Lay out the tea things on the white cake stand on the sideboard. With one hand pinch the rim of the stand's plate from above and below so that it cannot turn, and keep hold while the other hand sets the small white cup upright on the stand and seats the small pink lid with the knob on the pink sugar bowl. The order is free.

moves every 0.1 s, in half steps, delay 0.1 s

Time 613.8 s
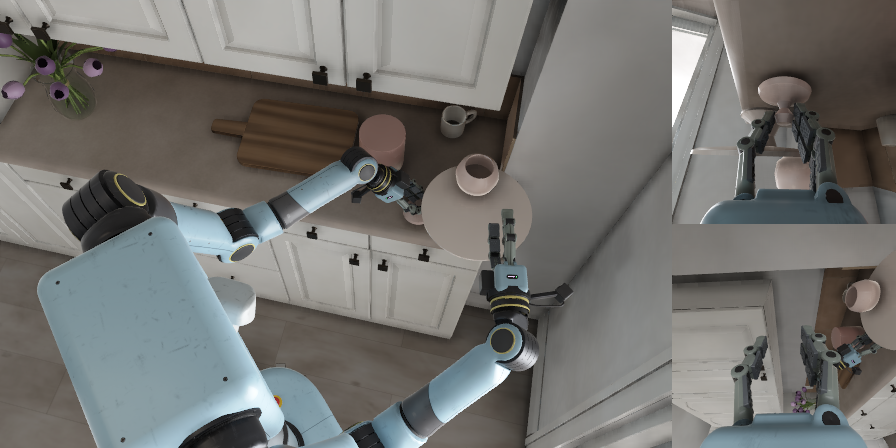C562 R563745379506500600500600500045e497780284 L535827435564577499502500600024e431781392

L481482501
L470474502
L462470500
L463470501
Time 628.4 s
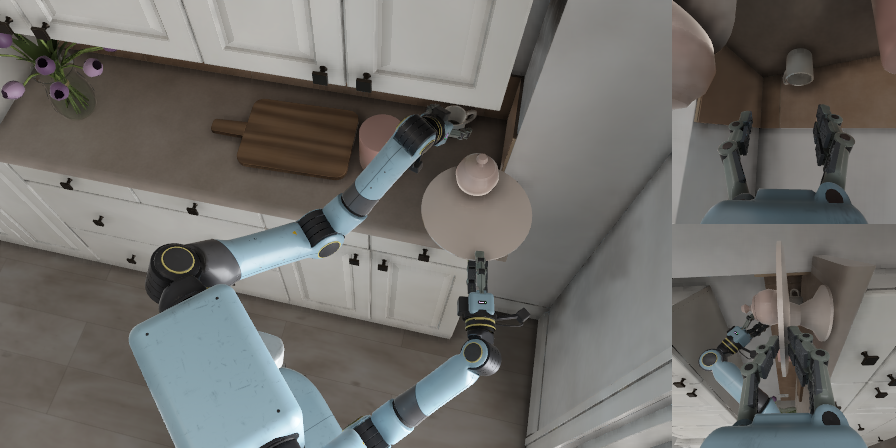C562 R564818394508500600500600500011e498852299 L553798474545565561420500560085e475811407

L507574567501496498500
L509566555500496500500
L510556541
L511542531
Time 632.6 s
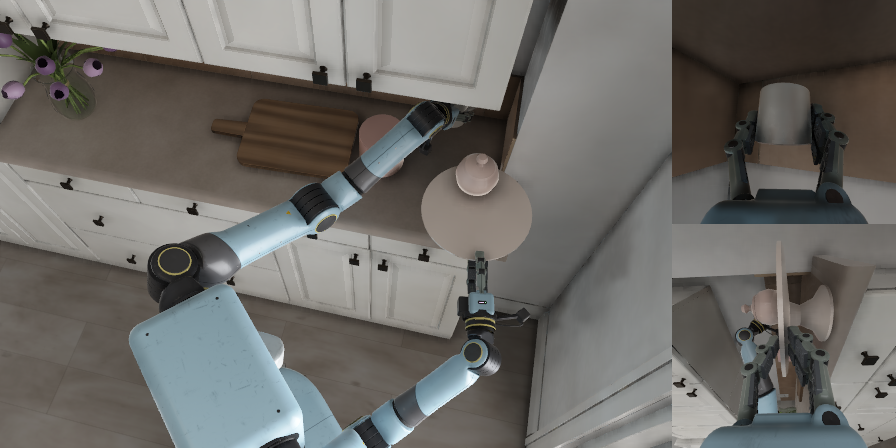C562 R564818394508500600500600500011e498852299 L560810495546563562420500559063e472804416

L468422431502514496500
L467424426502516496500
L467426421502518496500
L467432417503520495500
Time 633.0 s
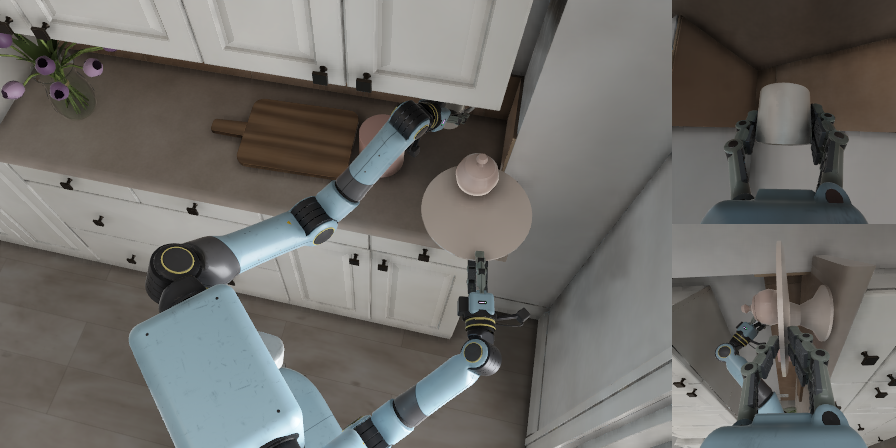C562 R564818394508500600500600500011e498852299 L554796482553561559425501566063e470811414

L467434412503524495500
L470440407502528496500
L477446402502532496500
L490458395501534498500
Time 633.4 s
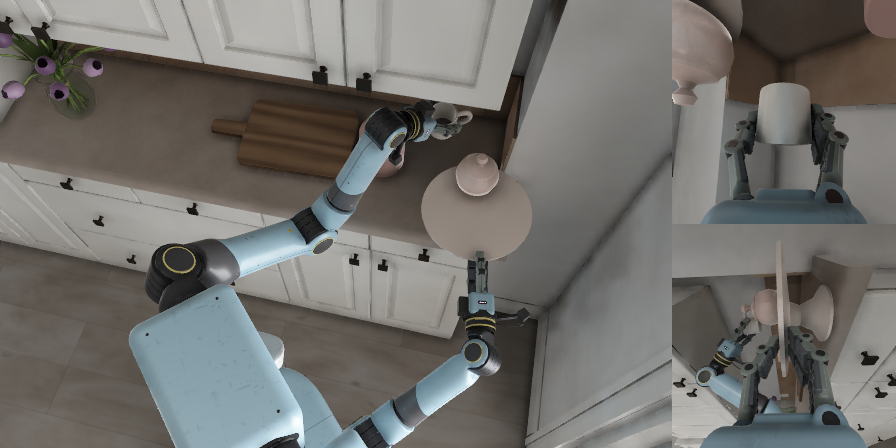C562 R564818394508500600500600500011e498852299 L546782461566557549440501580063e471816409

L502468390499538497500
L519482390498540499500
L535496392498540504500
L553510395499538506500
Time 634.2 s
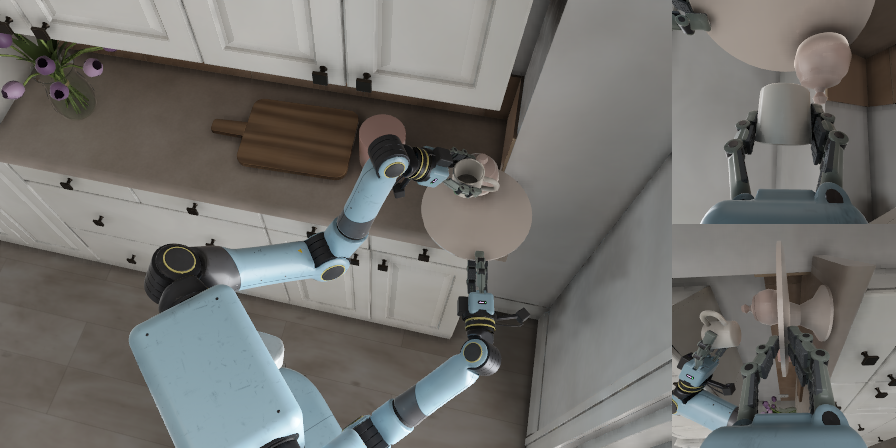C562 R564818394508500600500600500011e498852299 L561782419579560509489500599063e479815392

L567568447501536507500
L552572462502528505500
L538568475501520503500
L521556486500512500500
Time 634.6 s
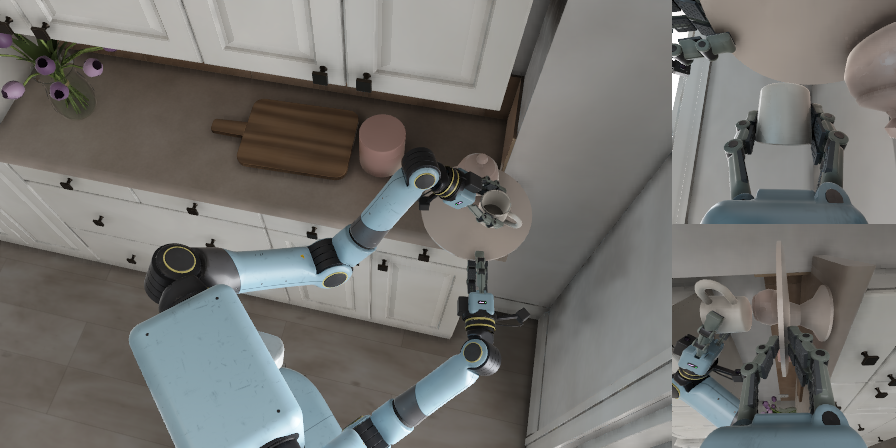C562 R564818394508500600500600500011e498852299 L574796410576564491512500599063e479816389

L509544496
L501524498
hold
hold
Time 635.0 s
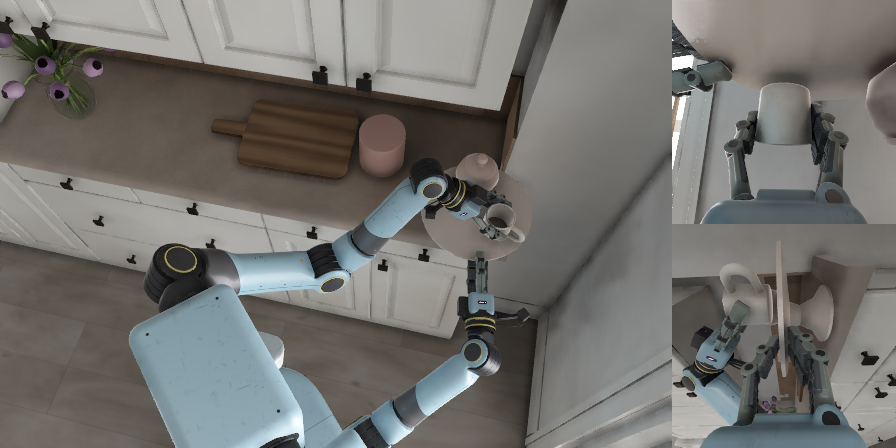C562 R564818394508500600500600500011e498852299 L576804409576564489515500599063e478819388

hold
L500502500
L500506500
L498510499
L498510499
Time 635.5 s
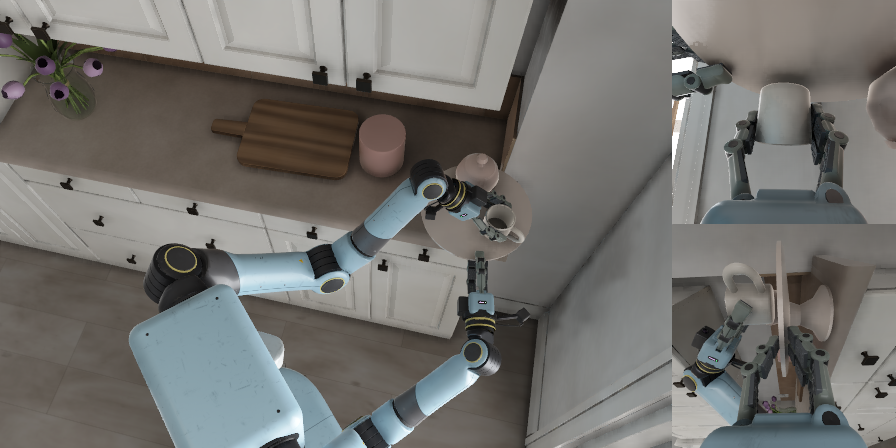C562 R564818394508500600500600500011e498852299 L577805409576564489515500599063e478819388

L498510499
L500510500
L500510500
L498498499
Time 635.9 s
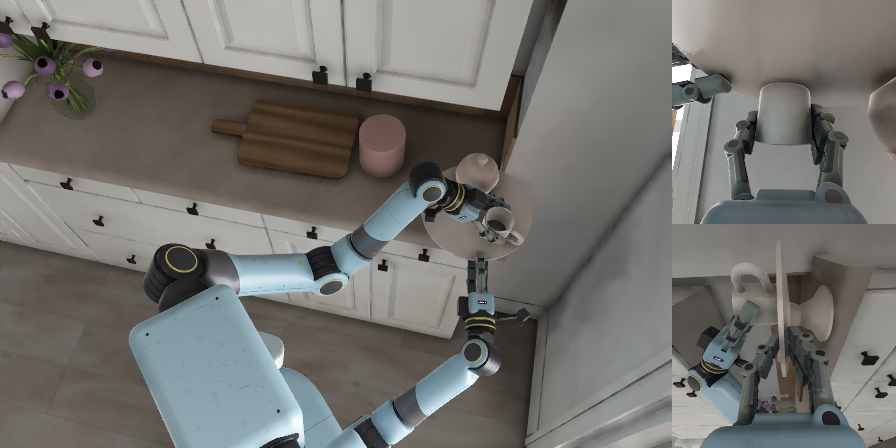C562 R564818394508500600500600500011e498852299 L576807408576564489515500599063e477820388

hold
L500498500
hold
hold
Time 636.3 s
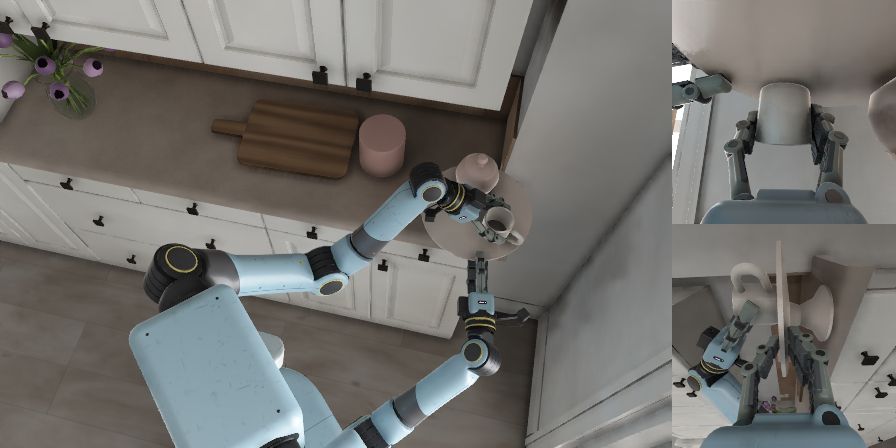C562 R564818394508500600500600500011e498852299 L577807408576564489515500599063e477820388

hold
L498498499500500500517
hold
hold
L500500500
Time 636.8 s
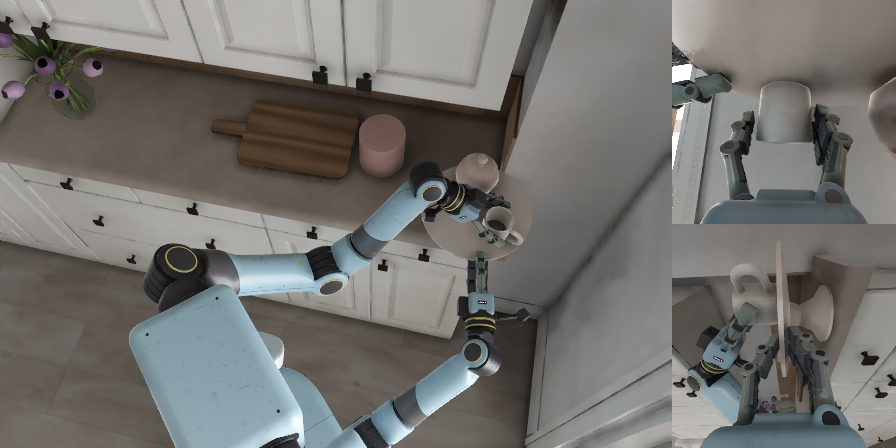C562 R564818394508500600500600500011e498852299 L576806408576564489515500599081e477820388

hold
L493486501
L483468502
L470450505495496497500
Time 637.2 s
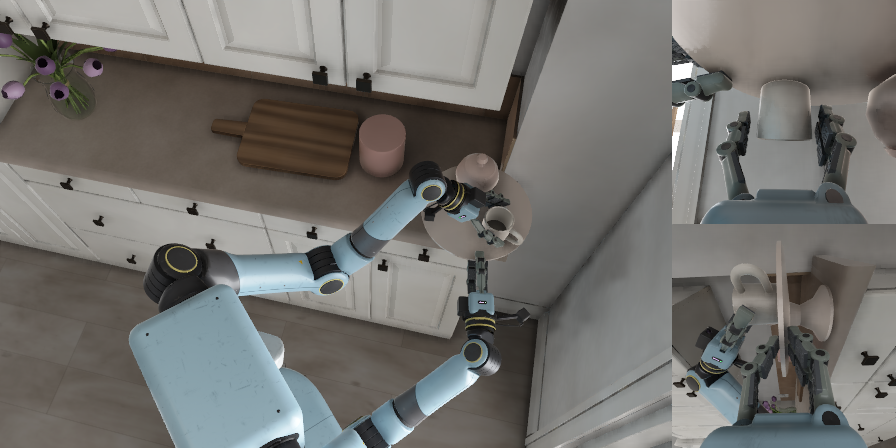C562 R564818394508500600500600500011e498852299 L576805409576564489515500599082e477820388

L461440504489492494500
L457448504482486491500
R498498499500500500529 L458466503477484488500
L460486504473482486500
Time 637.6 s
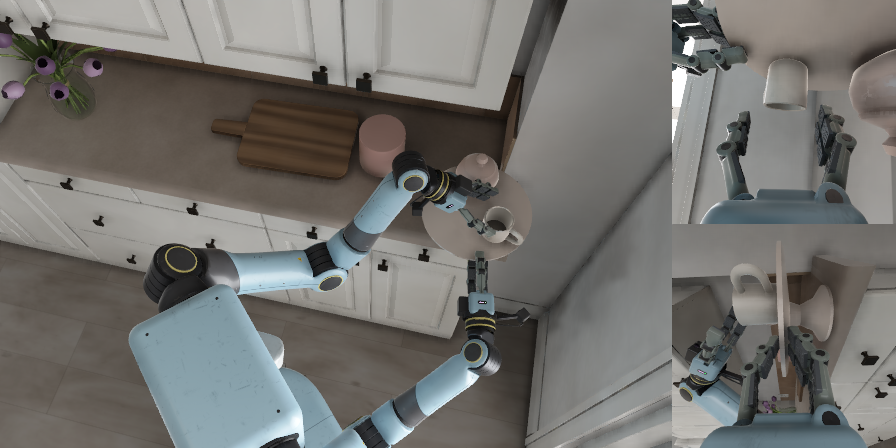C562 R564818394508500600500600500011e498852299 L568794409580559489508508599081e477820390

L462498503472482485500
R500500500 L462504503472482485500
L457506504472482485463
L441504505472484485500
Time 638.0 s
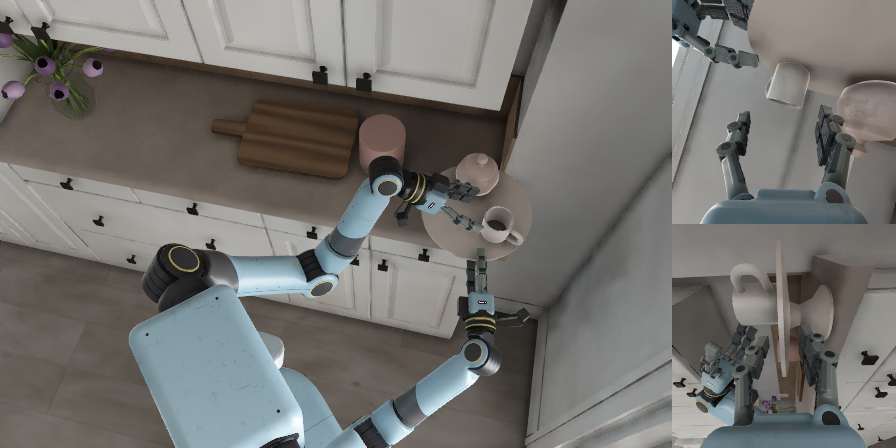C562 R564818394508500600500600500040e498852299 L558794410588546489496530595080e468832390

R498498499 L426498506472484485500
R496498486 L424496507477486488500
R496498469 L434496506481490490500
R496500448 L458498503487494495500
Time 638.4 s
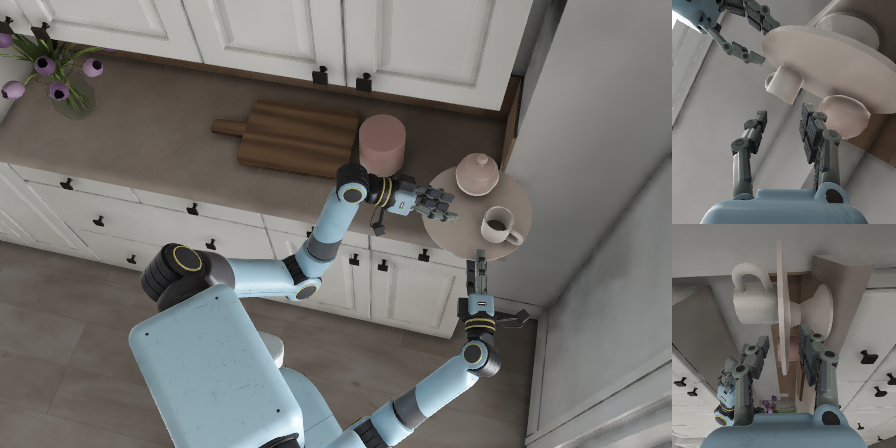C562 R564818391508500600500600500040e498853297 L543794412593536492490547588045e457842393

R494498434
R493500424 L498500499
R493498424
R493498435
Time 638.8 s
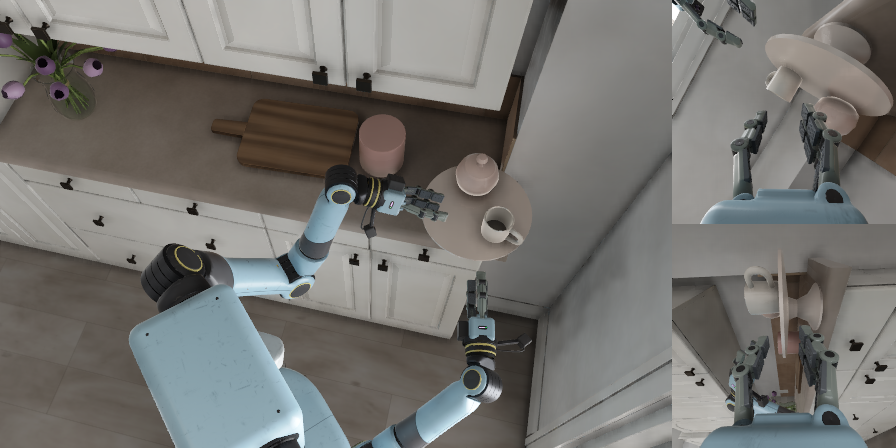C562 R563818376509500600500600500040e498857282 L541794412593536491489549587045e455843395

R494498452
R497500471
R499498488
R499498497
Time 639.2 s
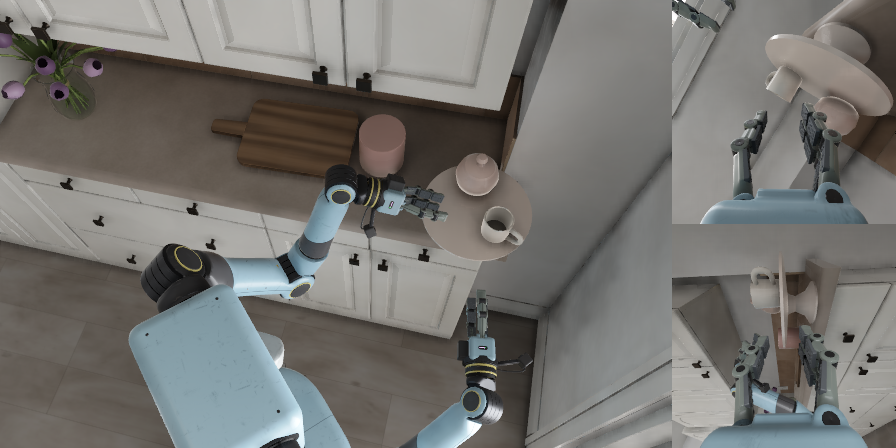C562 R562818369508500600500600500040e499858274 L541794412593536491489549587045e455843395

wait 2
R500498500
R500496500
R500492500e500492500 Le493498496
R498488499e498486499
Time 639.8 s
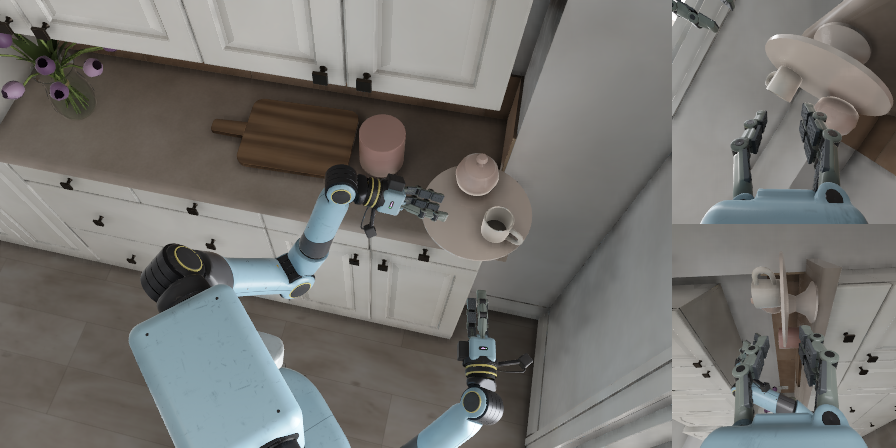C562 R562818369508500600500600500040e499858274 L541794412593536491489549587045e455843395

R498484499e498484499 L498500499
R498484499e500484500 Le486496493
R500480500e500480500 Le484492492
R500476500e500476500 L500500500e482490491
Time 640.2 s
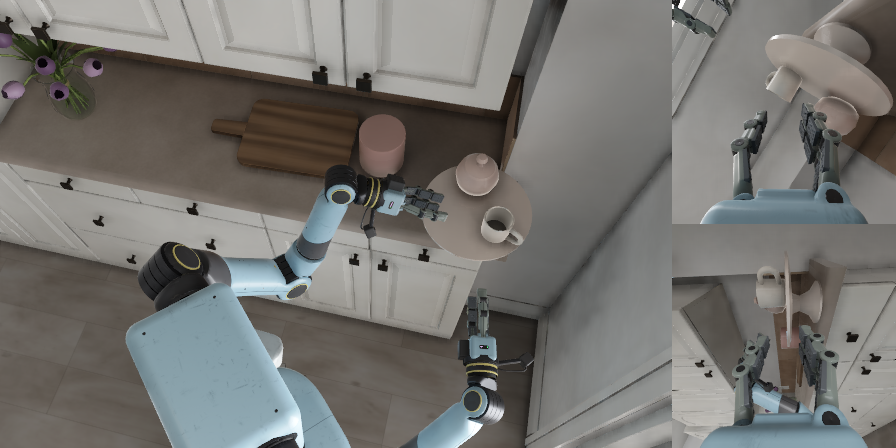C562 R562814369508500600500600500040e499853274 L541794412593536491489549587045e452841393

R498472499e498472499 Le481488490
R498472499e498470499 Le480486487
R500468500e498466499 Le478484486
R500466500e498464499 L498502499e476482485
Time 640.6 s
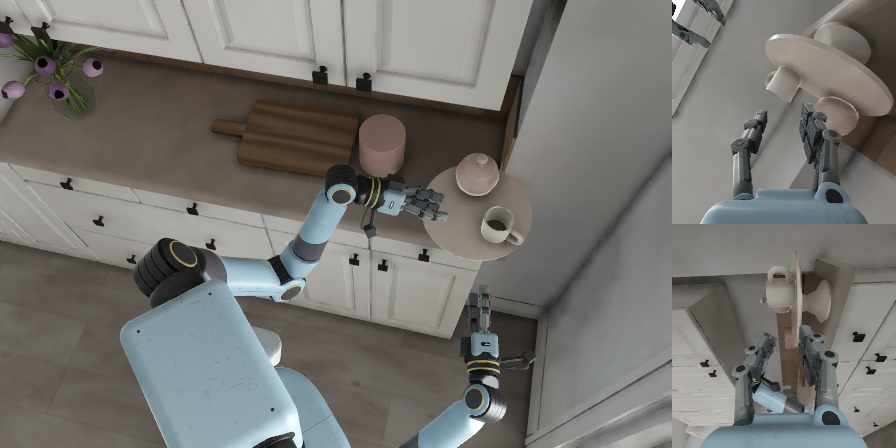C562 R562809369508500600500600500040e499849274 L541794412593535491489549587045e449839391

R500464500e498462499 Le473480486
R498462499e498460499 Le473478486
R498458499e498458499 Le473476486
R500458500e498456499 Le473474483
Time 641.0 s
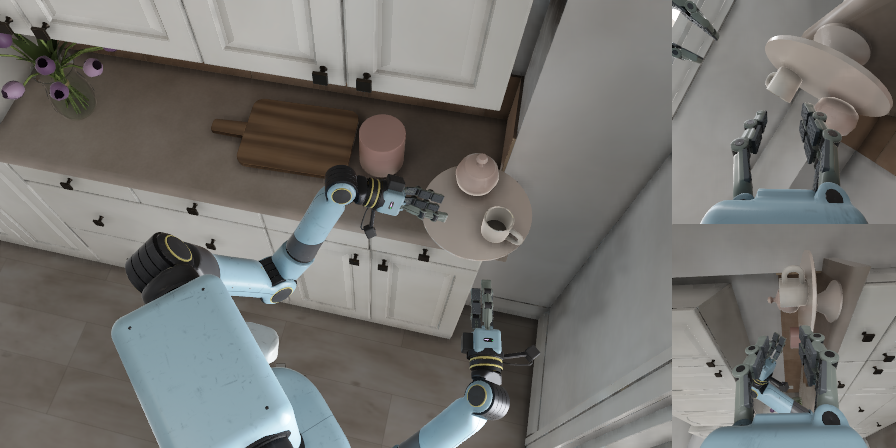C562 R562802369508500600500600500040e499841274 L541794412593535491490549587044e444835388

R500456500e498454499 L497500501e473472483
R500454500e498454499 Le472472485
R498454499e500454500 Le473472486
R500454500e500456500 L498500499e476470485
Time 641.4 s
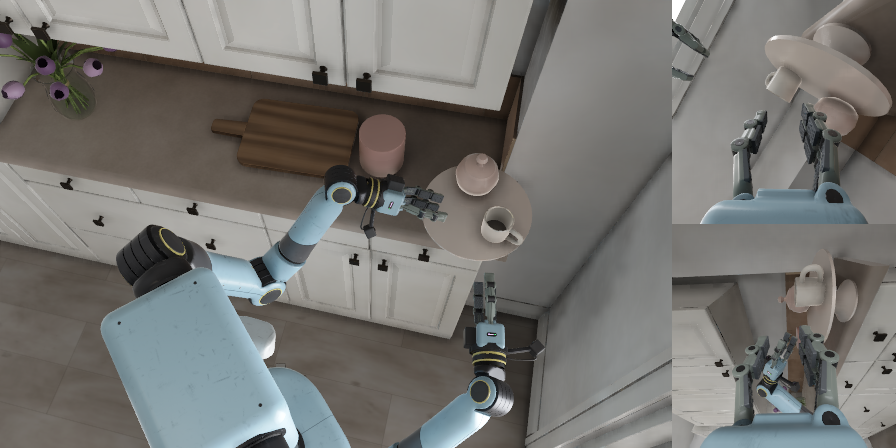C562 R562793369508500600500600500040e498831274 L541794412593535491489549587045e439829386

R500452500e502456501 Le476470485
R500450500e502456501 Le478470486
R498450499e502456501 Le478468486
R498454499e500456500 L498500499e478468486
